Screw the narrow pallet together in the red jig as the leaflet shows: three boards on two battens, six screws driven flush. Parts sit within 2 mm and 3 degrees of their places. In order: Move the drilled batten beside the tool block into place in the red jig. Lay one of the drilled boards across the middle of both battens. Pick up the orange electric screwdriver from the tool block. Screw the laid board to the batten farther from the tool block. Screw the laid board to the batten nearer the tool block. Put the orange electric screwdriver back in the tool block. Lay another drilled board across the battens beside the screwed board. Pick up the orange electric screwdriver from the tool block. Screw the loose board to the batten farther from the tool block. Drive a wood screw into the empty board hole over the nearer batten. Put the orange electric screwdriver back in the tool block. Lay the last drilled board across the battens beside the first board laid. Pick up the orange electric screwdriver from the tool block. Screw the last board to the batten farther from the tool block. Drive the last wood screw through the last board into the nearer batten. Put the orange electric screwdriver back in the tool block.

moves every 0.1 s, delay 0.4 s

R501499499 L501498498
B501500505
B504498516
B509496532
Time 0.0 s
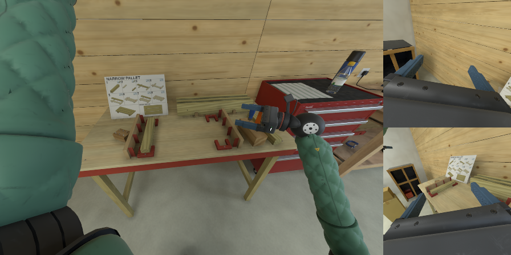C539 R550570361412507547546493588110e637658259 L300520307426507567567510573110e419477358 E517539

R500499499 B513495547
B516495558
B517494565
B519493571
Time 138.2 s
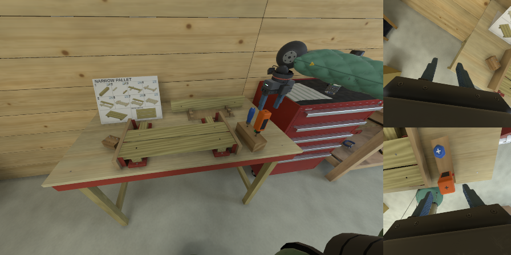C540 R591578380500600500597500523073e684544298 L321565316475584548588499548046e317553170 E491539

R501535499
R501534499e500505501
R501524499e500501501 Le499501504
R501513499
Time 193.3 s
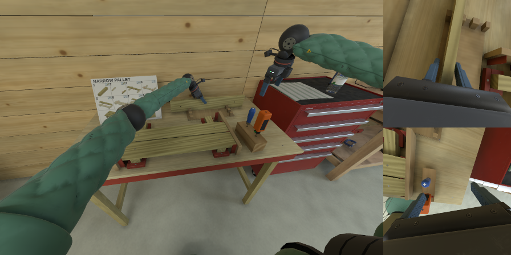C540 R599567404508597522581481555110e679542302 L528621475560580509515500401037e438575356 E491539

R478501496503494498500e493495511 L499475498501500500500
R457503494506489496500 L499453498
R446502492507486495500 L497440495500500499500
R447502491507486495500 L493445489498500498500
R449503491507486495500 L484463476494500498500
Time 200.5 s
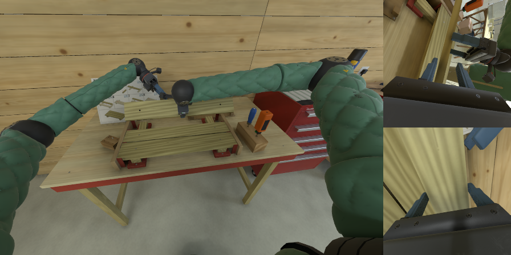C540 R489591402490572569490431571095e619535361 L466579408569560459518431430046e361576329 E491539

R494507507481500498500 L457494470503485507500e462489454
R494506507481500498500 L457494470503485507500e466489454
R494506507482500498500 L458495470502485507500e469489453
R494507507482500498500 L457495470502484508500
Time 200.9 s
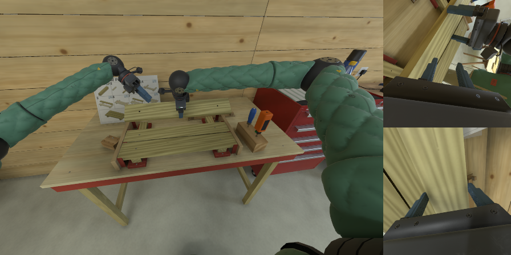C540 R486595406493588546487453587095e615535363 L447577397570568478540437434046e341572312 E491539

R494507508482500498500 L456495470503485508500
R494508507483500499500 L457495471503485507500
R496512506484500498500 L456494470503485507500
R497512505488500498500 L457494470503485508500
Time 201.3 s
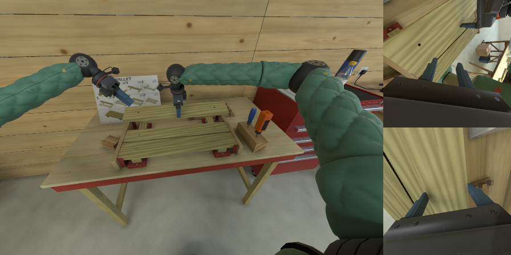C540 R483600410495598519485481597095e609538366 L429576384565576496561445443046e325566289 E491539

R498510503492500499500 L458494470502485508500
R499509502494500500500 L456494469502485507500
R500507501497501500500 L456494469503485507500
R501503500 L456494470503485508500
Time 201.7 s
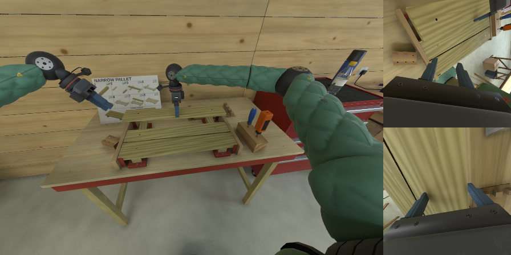C540 R480605413498600494485506599095e601544370 L410574372555582514578455457046e313561265 E491539

R501499499500500500500 L457494470502485508500
L455494470502485508500
R501497500 L455494469503485507500
L455494469503485507500
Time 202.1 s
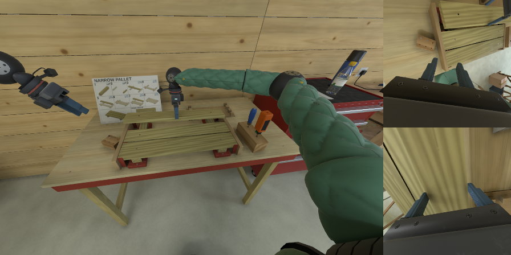C540 R479610414499599487485513598095e597548371 L390572360541586528590465474046e308557241 E491539

L455494469503484508500
L456493469502485508500
L456493469502485508500e506497458
L455493469503485507500e509498459
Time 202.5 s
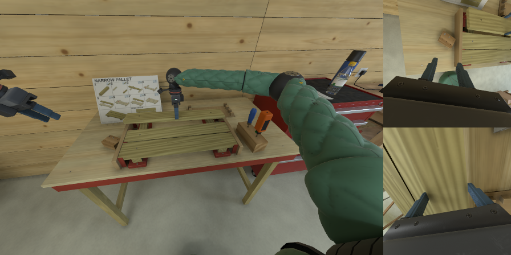C540 R479610414499599487485513598095e597549372 L371571347524589540597476495046e307553217 E491539

L456493469503485507500e510497462
L454494467502484508500e511496462
L456493468502485508500e511497466
L462493472502487507500
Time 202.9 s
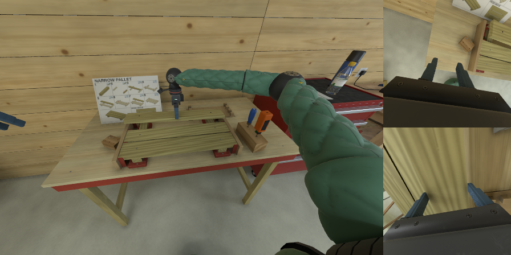C540 R479610415499599487485513598095e597549372 L351568335505588546598486516046e310550195 E491539

L469494477502489506500
L477496483502492504500
L483496487501494503500
L492497493
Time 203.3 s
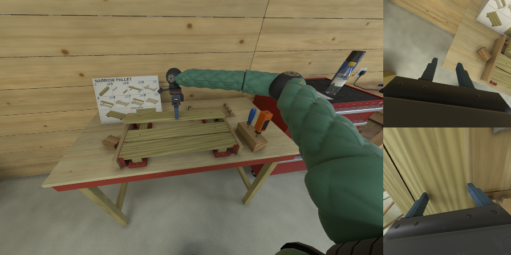C540 R479610415499599487485513598095e597549372 L331566322485586549593496537046e315549176 E491539

L499497497500499501500
L501498499
hold
hold
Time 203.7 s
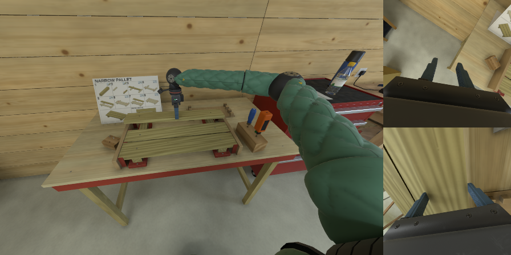C540 R479610415499599487485513598095e597549373 L322565315475584548588499547046e319547167 E491539

hold
R502496499 L502498499
R502495499 L503498499
R502495500
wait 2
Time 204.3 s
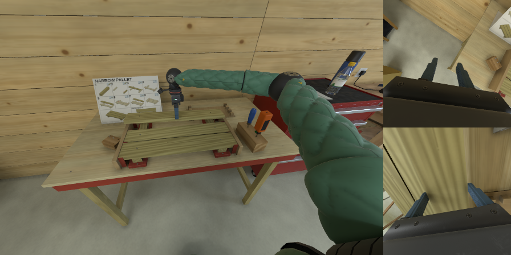C540 R479610415499599487485513598095e597549372 L321565315474584548588500547046e320547166 E491539

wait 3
R501502498
R501508498499500499500
R501512498
R501510499
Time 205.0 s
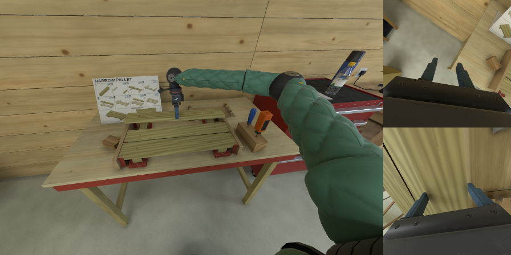C540 R480610415499599487485513598095e597549372 L322565315474584548588500547046e319547166 E491539

R503505500500499500500
R504499501
R505496502
R505496502
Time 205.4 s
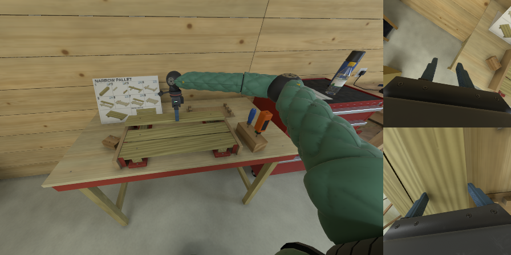C540 R480614415500599486485514598095e596551373 L322565315474584548588500547046e319547166 E491539

R503499501500499499500
R503503500501499498500
R502504500501499498500
R502503500500499498500
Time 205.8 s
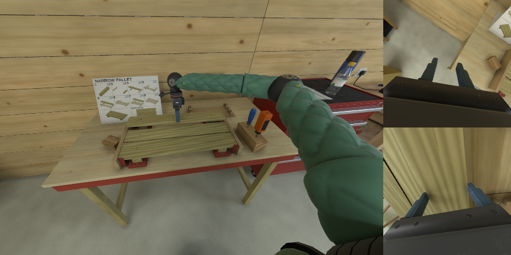C540 R481615416500599486485514598095e597552373 L322565315474584548588500547046e320547166 E491539

R501501502500500499500
R501499503501501500500
R501498502503500501500
R501499500505500501500e496496501
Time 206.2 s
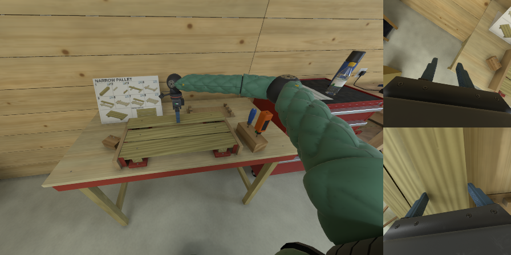C540 R481617416502599486485514598095e596552373 L322565315474584548588500547046e320547167 E491539

R501499499506500501500
R501499499506500501500
R501499499506500501500
R501499499506500501500
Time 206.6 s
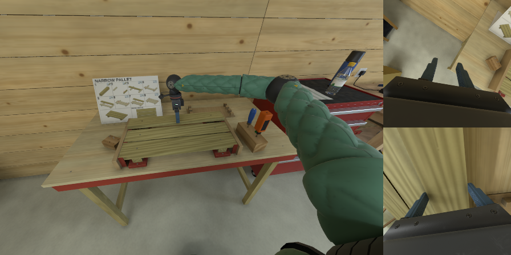C540 R480618417502599489485511598095e595552373 L322565315474584548588500547046e320547167 E491539

R501500498
R501501497
R501501497
R502499498
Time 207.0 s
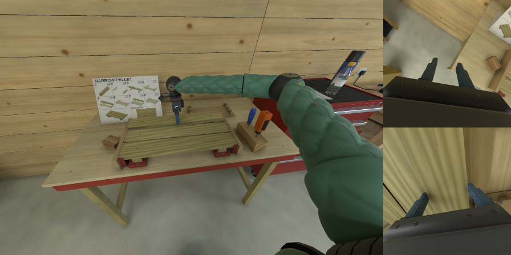C540 R480619417501600498485502599095e597550373 L322565315474584548588500547046e319547167 E491539

hold
hold
hold
R501498498499500500500
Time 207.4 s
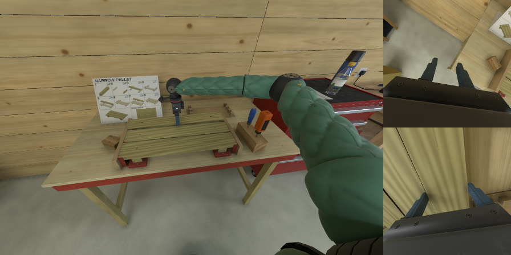C540 R480621416501600499485501599095e598551372 L322565315474584548588500547046e319547167 E491539

R501500499497500500500
R501501499496500500500
R502501498496500499510
R502500498497500499509
hold
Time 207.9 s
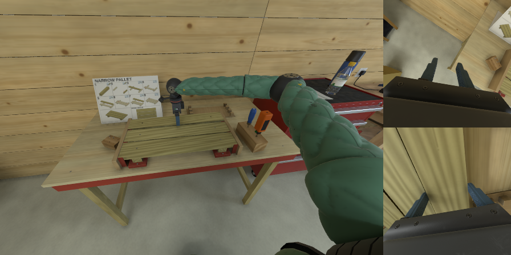C540 R480621416501600499485501599095e598551372 L322565315474584548588500547046e319547166 E491539

hold
hold
hold
hold
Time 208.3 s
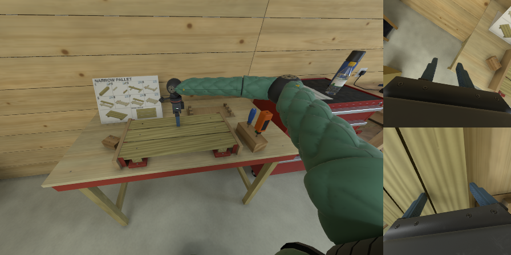C540 R481622416502600494486506599105e597552372 L322565315474584548588500547046e319547166 E491539

hold
R501500499
hold
hold
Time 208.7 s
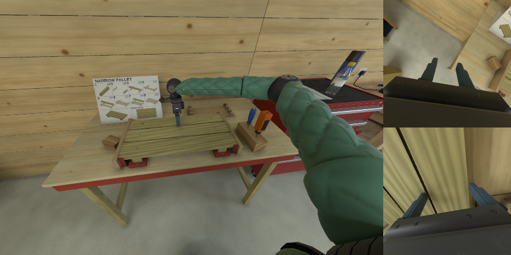C540 R481622416502600494485507599104e597552373 L322565315474584548588500547046e319547167 E491539

hold
R503478499500501500500
R509459497501503500497
R523456492501508500500
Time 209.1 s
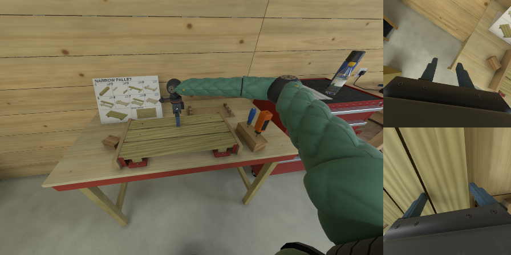C540 R481623416502600494485507599104e597552373 L322565315474584548588500547046e319547167 E491539

R537469487500514500494
R546475485500517500500
R548476484501518500497e541489483
R548477484501518500500e540487481
R547477484500518499497
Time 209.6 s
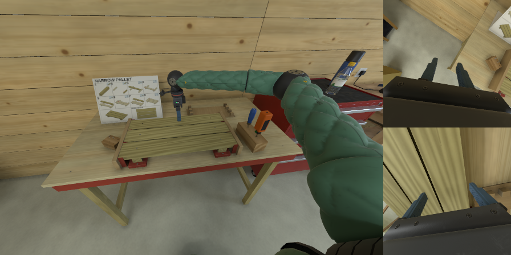C540 R485611414502600494491506599101e602547371 L322565315474584548588500547046e320547167 E491539

R547478483500518499500
R549477483500519499497
R550479484500519500500
R550479484500519500497
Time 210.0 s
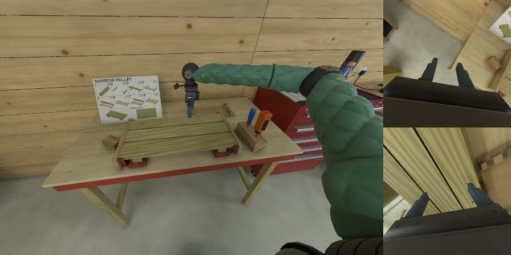C540 R504600408500600496517504598095e621541363 L322565315474584548588500547046e319547167 E491539

R549481484500518499500e536493471
R549483483500518499497
R549484483501519499500
R550485483501519499497
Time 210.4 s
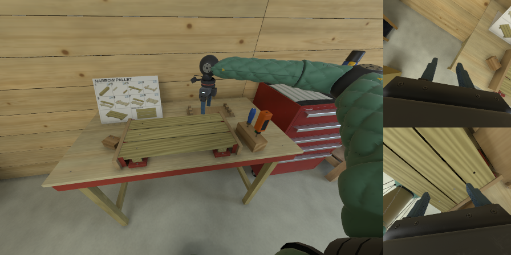C540 R525591401500600496544503590089e640538351 L321565315474584548588500547046e319547167 E491539

R550485484500519499500
R551487483500519500497e531502463
R551488483500519500500
R549488483501519499500
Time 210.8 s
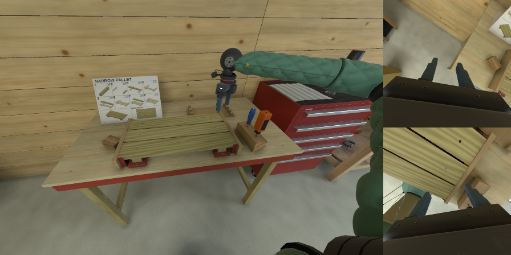C540 R545584394500600498567502574083e657536336 L321565316474584548588500547046e319547167 E491539

R548490484501518499500
R545493485500517499496
R538497488500514499500
R530499490500511499500
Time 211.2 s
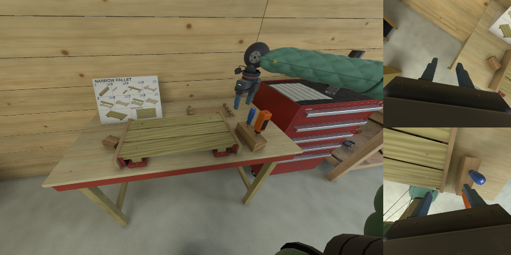C540 R566579388499600498585502553077e671538319 L321565316474584548588500547046e318547168 E491539

R521500492500508500500
R512501495500505500500
R506501497
R502500499
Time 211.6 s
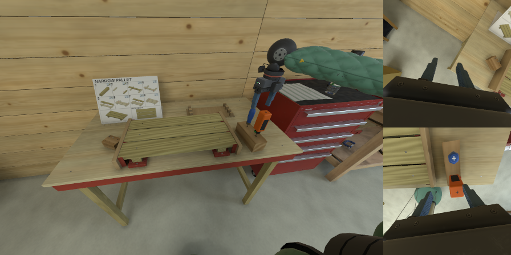C540 R584576382500600500595500530073e681542304 L321565316474584548588500547046e318547168 E491539

hold
R501499499
hold
hold
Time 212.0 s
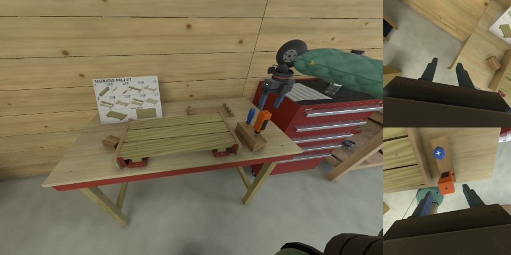C540 R590577380500600500598500522073e684544298 L321565316474584548588500547046e318547168 E491539

hold
hold
R499512498500502500497
R498526498500503500491e501504500
R499535498e501504499
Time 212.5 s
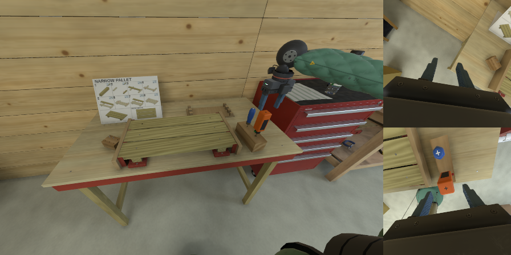C540 R591577380500600500598500522073e684544298 L321565316474584548588500547046e318547168 E491539

R501536498501501501490
R501537499
R501536499
R501526499500500500500
R501514499
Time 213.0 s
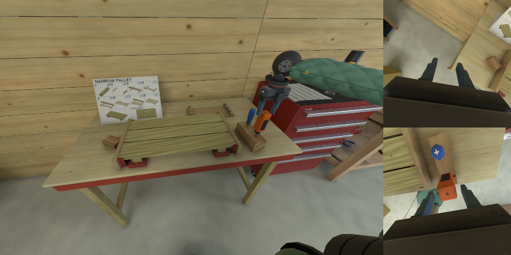C540 R590587379500600499598500519064e684546298 L321565316474584548588500547046e318547168 E491539

R500505499
hold
hold
R501499499500500500460
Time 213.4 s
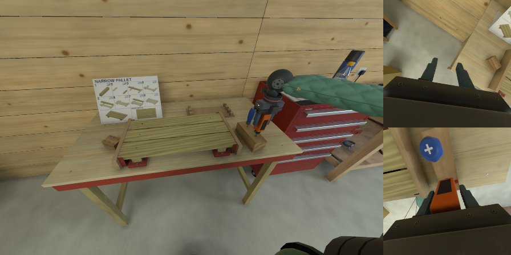C540 R590601379500600500598500519059e685549296 L321565316474584548588500547046e318547168 E491539

R501499499500500500460
R501499499500500500460
R500499499500500500490
R500499499500500500490
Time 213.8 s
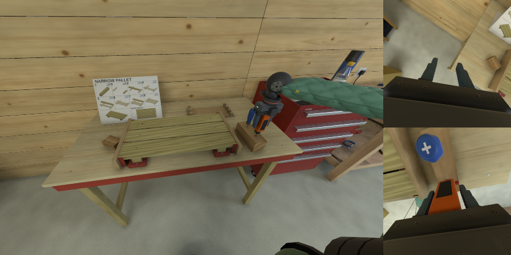C540 R590603379500600500598500519059e685550297 L321565316474584548588500547046e318547168 E491539

R501499499500500500490
hold
hold
hold
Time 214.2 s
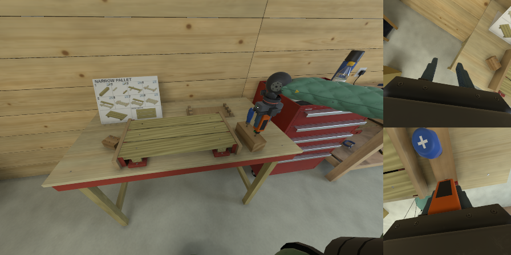C540 R590603379500600500598500519042e685550297 L321565316474584548588500547046e318547168 E491539

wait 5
R500480499
R500462499
R501452499
R498455499e496487507
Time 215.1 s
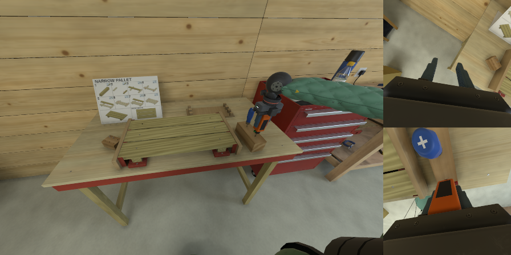C540 R590603379500600500598500519042e685550296 L321565316474584548588500547046e318547168 E491539

R484465500e491484517
R468480500
R455492500
R449496500
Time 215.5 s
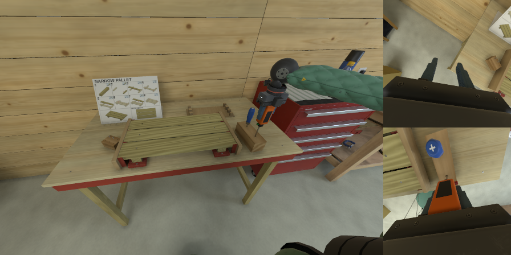C540 R590588379500600500598500519042e685547297 L321565316474584548588500547046e318547168 E491539

R447498499
R448498499e471486541
R448497499e468485541
R449497499e466487540
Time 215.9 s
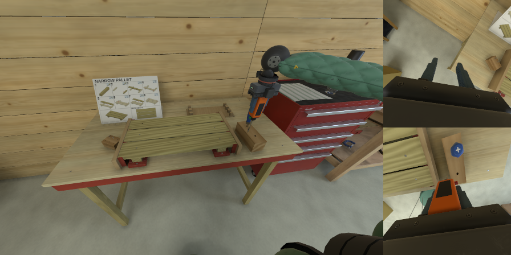C540 R575581380500600500598500519042e679541307 L321565316474584548588500547046e318547168 E491539

R448498499e463488540
R447498500
R447498500
R449498499
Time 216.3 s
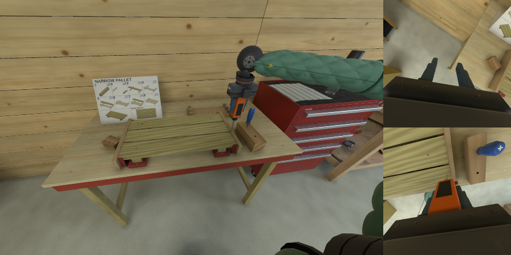C540 R552581379501600499598499519042e667536324 L321565316474584548588500547046e318547168 E491539

R450497499e455491534
R449497499e454489532
R448498499e451491531
R448498500e450494529
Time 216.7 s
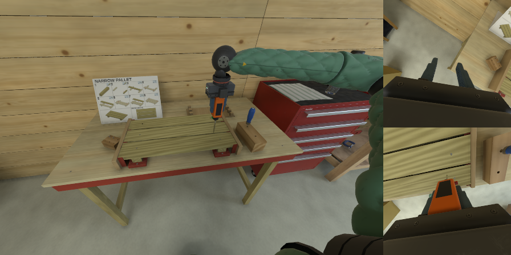C540 R529581380501600499598499519042e651531340 L321565316474584548588500547046e319547167 E491539

R447498500e448495528
R449497500e448496525
R449497499e448495522
R449498499
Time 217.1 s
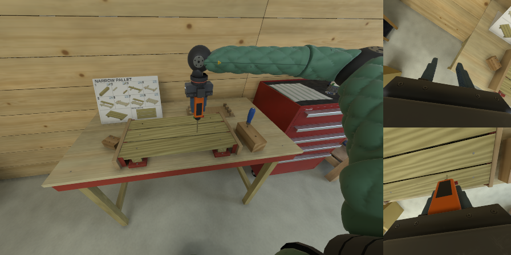C540 R507581380501600499598500519042e633527354 L321565316474584548588500547046e319547167 E491539

R449497500
R448497500
R449497499500500500500
R449498499
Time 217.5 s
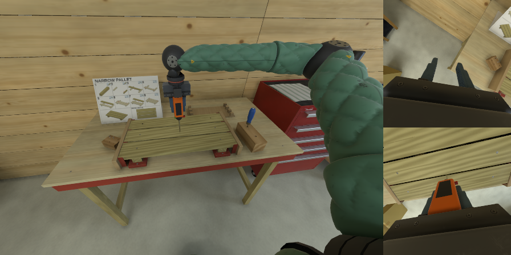C540 R484581380501600499598499519042e612524364 L322565315474584548588500547046e319547167 E491539

R448498500e443500509
R448497500e444499506
R448497499e443500504
R449497499e444503502
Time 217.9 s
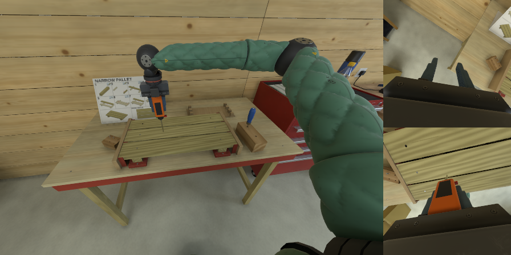C540 R461581380501600499598499519042e590523370 L322565315474584548588500547046e319547167 E491539

R450497500e444504500
R449498500500500501500e442503497
R449498500e442505495
R449498500e441507493
